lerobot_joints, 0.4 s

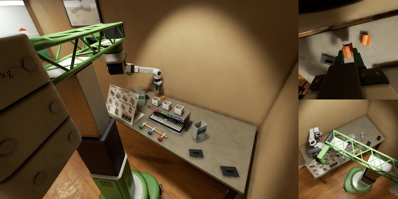R joints -11 67 99 54 -75 -70 -16, 858 -215 102, 1 0 -100, -53 -85 0, 32. Torso joints 596. Base. Camera -498 -367 890, 82 16 -55, 14 -99 -8
{"j1.pos": -11.3, "j2.pos": 67.0, "j3.pos": 98.6, "j4.pos": 54.5, "j5.pos": -75.1, "j6.pos": -69.8, "j7.pos": -15.9, "grip.pos": 34, "t1.pos": 596.0, "forward.pos": 0.0, "left.pos": 0.0, "turn_left.pos": 0.0}

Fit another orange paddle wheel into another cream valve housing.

{"j1.pos": -16.7, "j2.pos": 72.6, "j3.pos": 100.3, "j4.pos": 80.5, "j5.pos": -74.0, "j6.pos": -77.5, "j7.pos": -35.9, "grip.pos": 24, "t1.pos": 594.5, "forward.pos": 0.0, "left.pos": 0.0, "turn_left.pos": 0.0}
